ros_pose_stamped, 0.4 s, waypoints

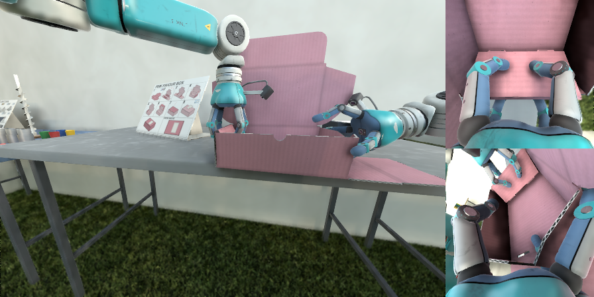R 523 -139 54, -1 96 -27, 2 -27 -96, 72, tips 0 -48 123, 94 0 109, 0 37 122, -94 0 109. L 539 68 50, 0 0 -100, -75 -66 0, 42, tips 0 28 123, 30 0 124, 0 -28 123, -27 0 123. Base. Head 10 14. Camera 171 16 118, 95 17 -25, 18 -98 0
right_pose: {position: {x: 0.5234, y: -0.1394, z: 0.0542}, orientation: {x: -0.797, y: -0.012, z: -0.004, w: 0.604}}
right_gripper: {position: 0.0719}
right_thumb: {thumb_x: 0.0000, thumb_y: -0.0482, thumb_z: 0.1233}
right_index: {index_x: 0.0939, index_y: 0.0000, index_z: 0.1094}
right_middle: {middle_x: 0.0000, middle_y: 0.0372, middle_z: 0.1224}
right_ring: {ring_x: -0.0941, ring_y: 0.0000, ring_z: 0.1094}
left_pose: {position: {x: 0.5389, y: 0.0685, z: 0.0505}, orientation: {x: 0.911, y: -0.413, z: -0.001, w: 0.001}}
left_gripper: {position: 0.0423}
left_thumb: {thumb_x: 0.0000, thumb_y: 0.0281, thumb_z: 0.1228}
left_index: {index_x: 0.0298, index_y: 0.0000, index_z: 0.1236}
left_middle: {middle_x: 0.0000, middle_y: -0.0276, middle_z: 0.1227}
left_ring: {ring_x: -0.0270, ring_y: 0.0000, ring_z: 0.1231}
base: {forward: 0.0000, left: 0.0000, turn_left: 0.000}
head: {pan: 0.179, tilt: 0.251}

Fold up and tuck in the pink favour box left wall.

right_pose: {position: {x: 0.5232, y: -0.1387, z: 0.0471}, orientation: {x: -0.796, y: -0.012, z: -0.001, w: 0.605}}
right_gripper: {position: 0.0882}
right_thumb: {thumb_x: 0.0000, thumb_y: -0.0480, thumb_z: 0.1233}
right_index: {index_x: 0.0912, index_y: 0.0000, index_z: 0.1116}
right_middle: {middle_x: 0.0000, middle_y: 0.0543, middle_z: 0.1218}
right_ring: {ring_x: -0.0933, ring_y: 0.0000, ring_z: 0.1106}
left_pose: {position: {x: 0.5389, y: 0.0738, z: 0.0520}, orientation: {x: 0.910, y: -0.414, z: -0.003, w: 0.002}}
left_gripper: {position: 0.0375}
left_thumb: {thumb_x: 0.0000, thumb_y: 0.0291, thumb_z: 0.1228}
left_index: {index_x: 0.0291, index_y: 0.0000, index_z: 0.1234}
left_middle: {middle_x: 0.0000, middle_y: -0.0213, middle_z: 0.1228}
left_ring: {ring_x: -0.0247, ring_y: 0.0000, ring_z: 0.1233}
